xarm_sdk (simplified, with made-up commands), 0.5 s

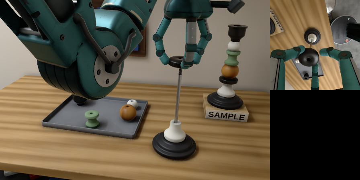R 498 -144 1096, 0 -1 -100, -77 64 0, 49, tips 0 -38 152, 19 11 149, -34 19 152. Base. Camera -19 -210 1249, 87 30 -40, 33 -95 1
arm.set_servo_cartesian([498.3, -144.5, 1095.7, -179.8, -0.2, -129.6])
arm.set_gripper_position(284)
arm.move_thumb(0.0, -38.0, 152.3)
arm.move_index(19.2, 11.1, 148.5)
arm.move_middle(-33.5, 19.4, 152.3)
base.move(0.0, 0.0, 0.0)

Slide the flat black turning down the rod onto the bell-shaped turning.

arm.set_servo_cartesian([500.0, -144.3, 1084.3, -179.8, -0.2, -129.6])
arm.set_gripper_position(199)
arm.move_thumb(0.0, -25.4, 149.4)
arm.move_index(18.3, 10.6, 148.1)
arm.move_middle(-18.0, 10.0, 147.9)
